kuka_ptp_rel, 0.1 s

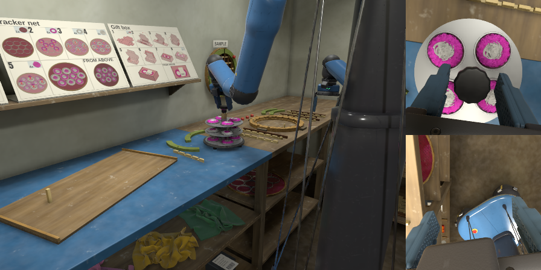R joints -3 24 85 0 -108 28, 572 -187 932, 0 0 -100, -42 -91 0, 94. L joints 18 20 92 17 -101 125, 580 307 954, 25 -22 -94, -67 -74 0, 56. Torso joints 745. Base. Camera -789 405 1233, 95 1 -30, 0 -100 -1

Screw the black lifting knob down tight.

L: PTP_REL {A1 -1.51, A2 1.33, A3 -1.60, A4 -3.50, A5 -1.89, A6 0.61}
